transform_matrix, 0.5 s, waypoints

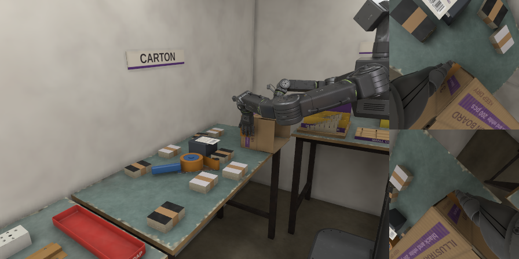R 565 -145 163, 8 96 -28, 14 -29 -95, 23, tips 46 87 62, 23 120 81, 4 125 90, -15 120 85, -33 103 71. L 575 93 163, 1 -96 -28, -16 -28 95, 22, tips 47 -87 62, 23 -120 82, 4 -124 91, -14 -118 86, -34 -102 74. Base. Camera 60 1308 531, 56 -77 -30, -81 -58 -4
right matrix: 0.987 0.138 0.081 0.565 -0.038 -0.290 0.956 -0.145 0.156 -0.947 -0.281 0.163; gripper: 0.023; thumb: 0.046 0.087 0.062; index: 0.023 0.120 0.081; middle: 0.004 0.125 0.090; ring: -0.015 0.120 0.085; little: -0.033 0.103 0.071
left matrix: 0.987 -0.158 0.014 0.575 -0.031 -0.277 -0.960 0.093 0.156 0.948 -0.279 0.163; gripper: 0.022; thumb: 0.047 -0.087 0.062; index: 0.023 -0.120 0.082; middle: 0.004 -0.124 0.091; ring: -0.014 -0.118 0.086; little: -0.034 -0.102 0.074
base: 0.000 0.000 0.000

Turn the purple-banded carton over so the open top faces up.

right matrix: 0.397 0.871 0.289 0.500 -0.014 -0.309 0.951 -0.143 0.918 -0.382 -0.110 0.130; gripper: 0.025; index: 0.022 0.121 0.081; middle: 0.004 0.129 0.086; ring: -0.015 0.121 0.082
left matrix: 0.402 -0.891 0.212 0.510 -0.010 -0.236 -0.972 0.097 0.916 0.388 -0.104 0.132; gripper: 0.024; thumb: 0.047 -0.088 0.063; middle: 0.004 -0.129 0.085; ring: -0.015 -0.123 0.081; little: -0.034 -0.103 0.071
